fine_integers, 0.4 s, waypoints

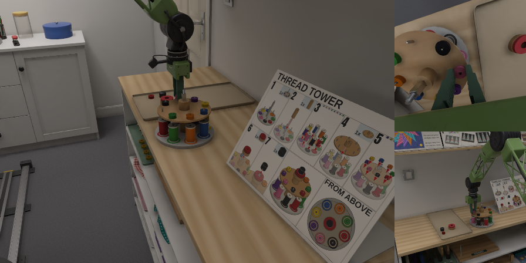R 882 -2 920, 0 0 -100, 4 100 0, 24. Base. Camera 535 -995 1369, 34 81 -48, 92 -39 0
88217,-208,92038,-694,-31374,5,2357,0,0,0

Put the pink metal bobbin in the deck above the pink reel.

88217,-208,91438,-704,-31363,-108,0,-1,-55,-3
